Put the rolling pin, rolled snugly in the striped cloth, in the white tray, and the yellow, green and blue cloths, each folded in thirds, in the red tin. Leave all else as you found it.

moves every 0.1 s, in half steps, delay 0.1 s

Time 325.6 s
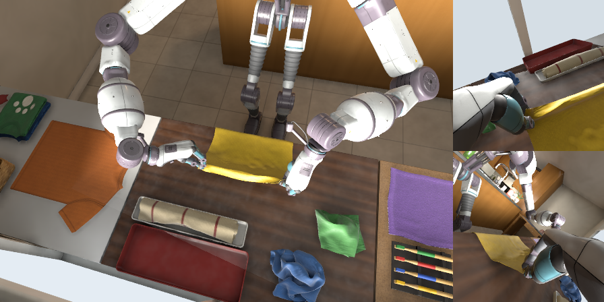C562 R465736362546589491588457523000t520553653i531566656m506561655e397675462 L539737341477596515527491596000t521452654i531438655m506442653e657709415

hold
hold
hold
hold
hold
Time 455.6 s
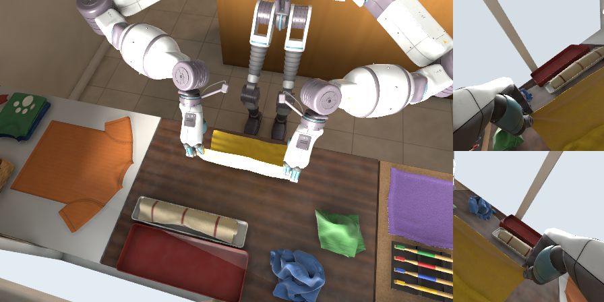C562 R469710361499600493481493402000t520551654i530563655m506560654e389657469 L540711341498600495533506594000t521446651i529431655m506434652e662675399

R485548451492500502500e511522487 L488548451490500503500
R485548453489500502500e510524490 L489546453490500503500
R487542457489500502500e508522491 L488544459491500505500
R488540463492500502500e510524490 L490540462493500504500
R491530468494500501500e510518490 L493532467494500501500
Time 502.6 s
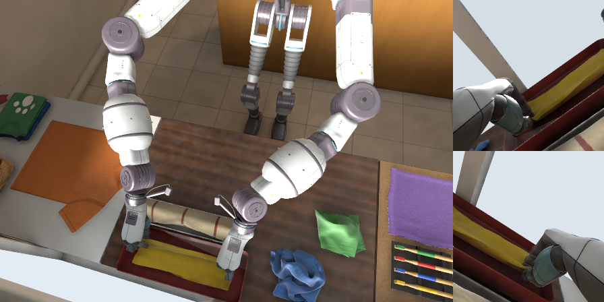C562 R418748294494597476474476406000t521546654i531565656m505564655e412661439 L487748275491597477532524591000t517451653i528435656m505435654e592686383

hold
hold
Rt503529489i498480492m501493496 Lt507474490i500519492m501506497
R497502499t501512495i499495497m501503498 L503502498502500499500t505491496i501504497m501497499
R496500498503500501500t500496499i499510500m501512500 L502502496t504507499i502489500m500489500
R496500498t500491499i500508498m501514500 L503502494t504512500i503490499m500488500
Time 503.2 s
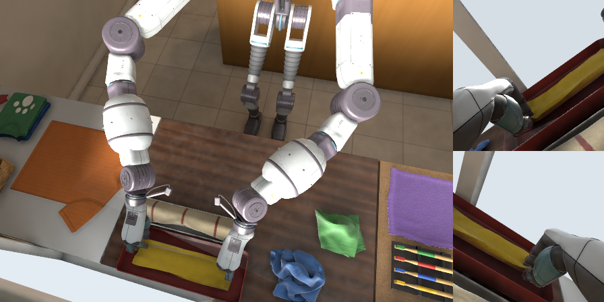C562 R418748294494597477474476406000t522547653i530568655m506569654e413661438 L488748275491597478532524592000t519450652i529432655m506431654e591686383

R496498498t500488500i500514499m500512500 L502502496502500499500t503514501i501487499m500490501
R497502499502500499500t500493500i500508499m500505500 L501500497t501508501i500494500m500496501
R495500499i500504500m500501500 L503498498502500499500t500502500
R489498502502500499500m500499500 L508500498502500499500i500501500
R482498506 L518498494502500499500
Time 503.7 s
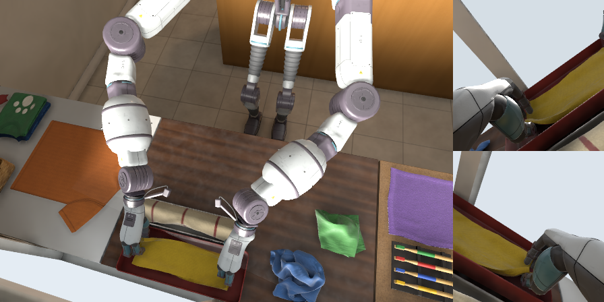C562 R417748294494597478474477406022t522537653i530579654m506579654e413660437 L488748274492597479533522592021t521463653i530421655m506421655e591685382

R475496510502500499500t500501500 L525498495502500499500
R475494510 L527494494502500499500
R477490509502500499500 L523492496502500499500
R486484508504500500500e493480504 L516484500503500498500e518484494
R492474509504500500500e491472505 L512474505e517480493
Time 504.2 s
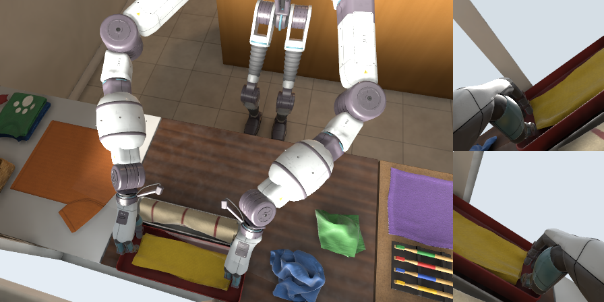C562 R411747296495598480474479406020t522538653i530579654m506579654e411659439 L494747273493598481533521592020t521463653i530422654m506421655e594684382

R497460511504500500500 L509462508504500500500e518476492
R497452515505500497500 L511454512506500499500
R505446520505500497500 L512448516506500499500
R514440524506500499500 L514444520505500497500
R525432532506500499500 L519436526505498497500
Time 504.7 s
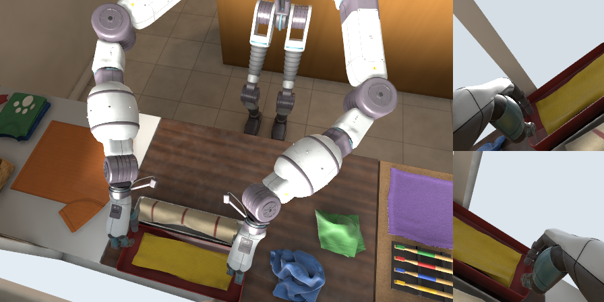C562 R412735300496599484474484405020t522538653i530579654m506579654e406650443 L497735277494599485533516593020t521462653i530422654m506421655e601678380

R533422537506500499500e471448530 L522430531506498499500
R540420542506500499500e475442528 L523428535506498499500
R542424541508500498500e479446528 L523432535506498499500
R537434536e482460524 L520440530506498499500
R529450530505500497500e486468520 L515456526506500499500e526474497
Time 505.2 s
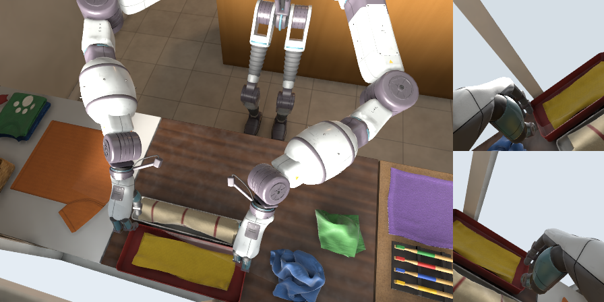C562 R420717309496599488473488404020t522538653i530579654m506579654e401640449 L502719284496599488532513594020t521462653i530422654m506422655e610672379

R517470518 L509472516
R506484506 L503484505502500499500
hold
R499502498
hold
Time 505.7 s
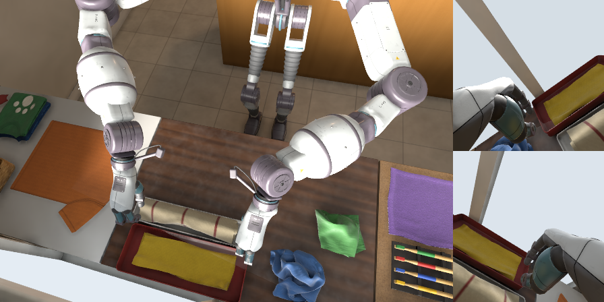C562 R423712313497599490473489404020t522538653i530579654m506579654e399635452 L504715287496599490532510594020t521462653i530422654m506422655e613669379

hold
hold
R502500499
hold
hold
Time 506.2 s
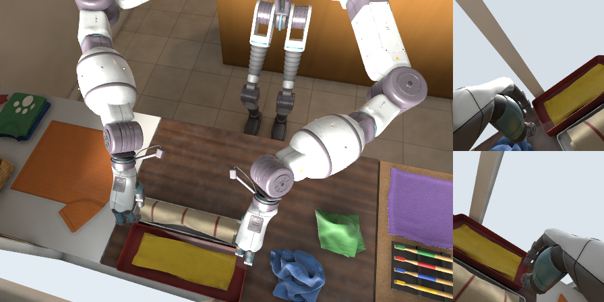C562 R423712313497599490473489404020t522538653i530579654m506579654e399635452 L504715287496599490532510594020t521462653i530422654m506422655e613669379

R501500502
R501500502
hold
R501498502t500496500i500503500m500503500 L506500503t500503500i500497500m500497500
R507494512500496500500t500493500i500507500m500507500 L529498511502500499500t500506500i500493500m500494500
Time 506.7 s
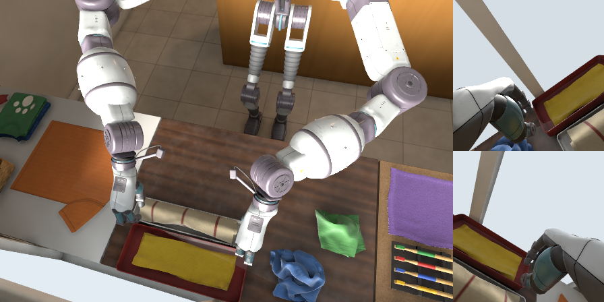C562 R423712313497599490473489404020t522538653i530579654m506579654e399635452 L504715287496599490532510594020t521463653i530422654m506421655e613669379

R514490524498494501500t500490500i500509500m500509500 L557494518t500509500i500490500m500491499
R518484536497492502500 L578488527503498501500t500511500i500489500m500489500
R522482543496492500500 L589486534504498500500t500511500i500489500m500489500e588492521
R523480544496492500500 L597488536t500511500i500490500m500489500e593488525
R523482544496490500500 L602490536505500497500m500493500e596486530
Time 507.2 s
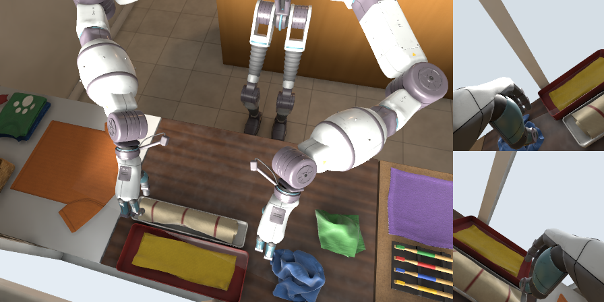C562 R427709320497599487479487403040t522528653i530588654m506588654e395634458 L521713293497600492531509595049t521476653i530407654m506407655e628669382

R524482546496490500500 L604492537e596490535
R524484546497490499500 L603492535506498499500e594490538
R525484543496490500500 L602496533506498499500e586490541
R525484539496490500500 L600500533506498499500e582488543
R525486539496490500500 L603506531506498499500
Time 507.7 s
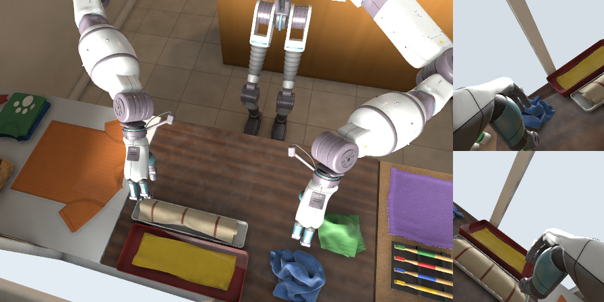C562 R433704331498598482487482402040t522528653i530588654m506588654e389633468 L546711302498600495530505595060t521482653i530402654m506402654e652666391

R526486538497490499500 L606510531506498499500
R528484537496490500500e486496531 L609512529506498499500
R528484537495490499500e487492530 L609518529
R528488537495490499500 L607522529504498500500
R529486534495490499500 L598524526506498499500
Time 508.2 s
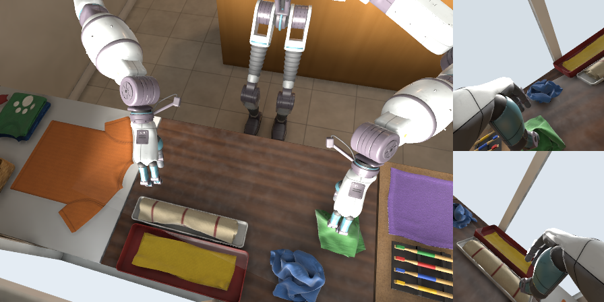C562 R440700340499597477496477403040t522528653i530588654m506588654e385632477 L573714309499600498529502596060t521482653i530402654m506402654e672664404

R528490532496490500500 L586528524
R526488529496488500500 L571528519503498498500
R523488528495490499500 L555532515503498498500
R523484524495490499500 L539536512503498498500
R523484524493490500500 L529546511506500499500e512500514
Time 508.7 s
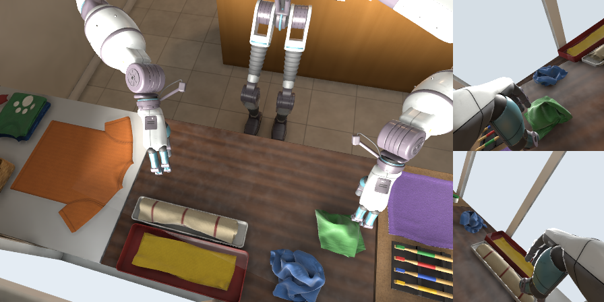C562 R448696349502596472505472404040t522528653i530588654m506588654e382633485 L593722315500600502527498596060t521482653i530402654m506402654e686663417

R521484520493490500500 L526556508e508504509
R521486520495490499500 L522562506503500498500e504510507
R521484516495490499500 L517560506e504512507
R515488514495492499500e496496514 L515552505502500499500
R510494510497494499500 L511540503
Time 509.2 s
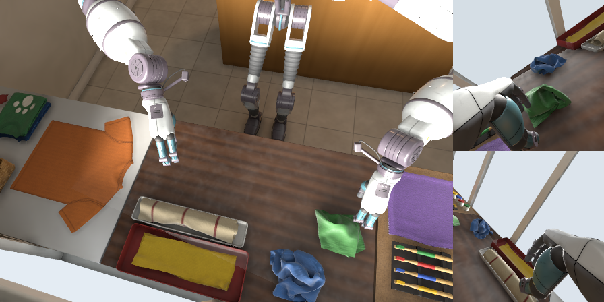C562 R453692353505594467513466407040t522528653i530588654m506588654e380634489 L598737317502600505527495596060t521482653i530402654m506402654e687665419

R506494506 L503520501
R503498501 L500506500
hold
hold
hold
hold
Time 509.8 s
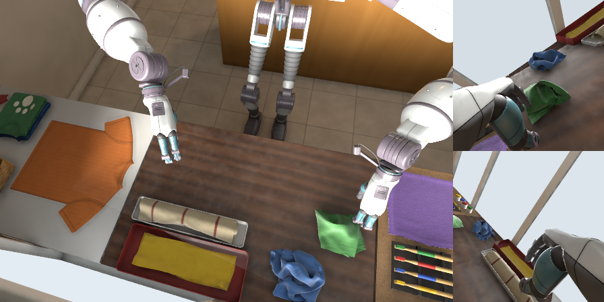C562 R454692354505594467514466407040t522528653i530588654m506588654e380633490 L599739317502600505527495596060t521482653i530402654m506402654e687665419

L503502501500508500500t500496500i500502500m500503500
L507506500498516501500t500493500i500506500m500506500
L512508500498524501500t500490500i500509500m500509500
L514510501498528501500t500491500i500511500m500510500
L514510501499532503500t501495499i500503499m500502499
L514512501498532504500t500502500i499500500m500501500
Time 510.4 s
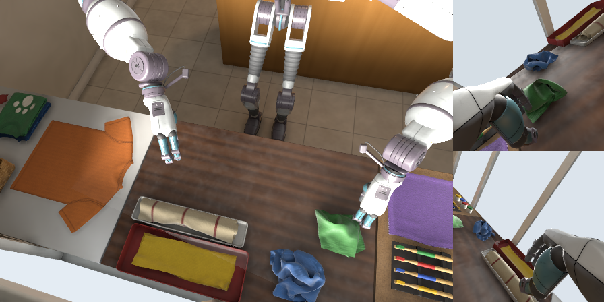C562 R454692354505594467514466407040t522528653i530588654m506588654e380633490 L601741317502600504543496590039t521472653i530413654m506412654e689665422

L513510499497532502500t500500501i500501500m500502500
L512510497497532502500t500500501i500500501m500500501
L511510498498530504500t501486498i500508499m500504499
L509514499498528504500t500498500i500501500m500501500
L506516499498528501500t500497500i500502500m500502500
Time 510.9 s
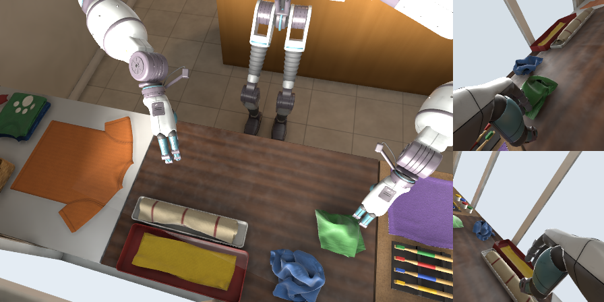C562 R454692354505594467514466407040t522528653i530588654m506588654e380633490 L603743317500600501565499576036t522469653i530414654m506413654e690665423

L505518497498526501500t499504501i500498501
L502520496499526503500
L502520496498524504500t500502500e491508492
L501518495499518503500
L501516495499512503500
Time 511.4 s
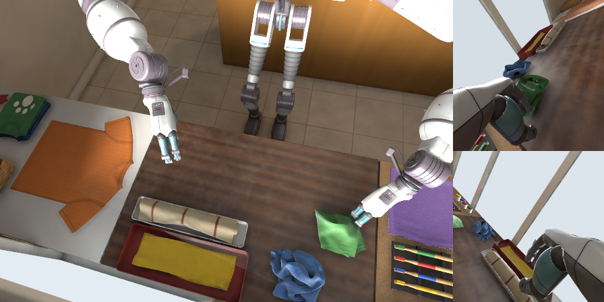C562 R454692354505594467514466407040t522528653i530588654m506588654e380633490 L604748316498600499580502560034t521469653i530414655m506415654e689667422

L497516495
L493512492498502501500
L488508491
L487508494
L490508494
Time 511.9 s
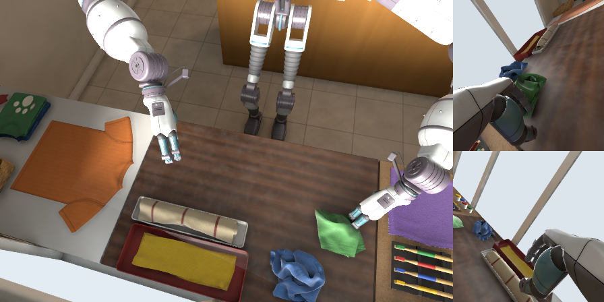C562 R454692354505594467514466407040t522528653i530588654m506588654e380633490 L603751314497600498583504555034t521469653i530414655m506415654e686670420

L495508496
L496508498
R500500500 L497510499
hold
hold
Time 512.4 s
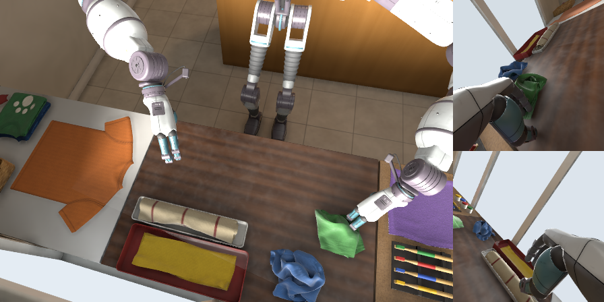C562 R454691354505594466514466407040t522528653i530588654m506588654e380633490 L602752313497600498583504555035t521470653i530414655m506415654e685671419

L498510501504500495500
L498508501507498492500t500498500
L498504504507496489500
L501504509506496490500
L503504521503494494500t500501500
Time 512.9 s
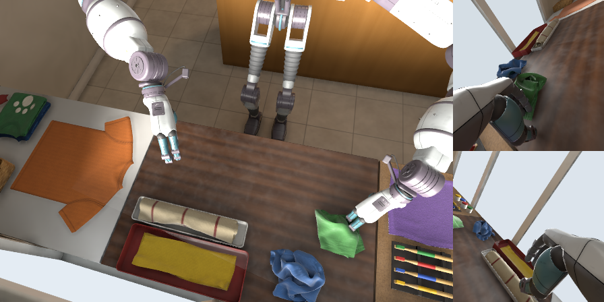C562 R453692354505594467514466407040t522528653i530588654m506588654e380633490 L601752314502600502582497557033t521469653i529415655m506415654e684670417

L504506535502490496500t500501500
L506506550502484499500i501500500
L504506562502480499500
L506506570502478499500
L505506576502476499500e540470546
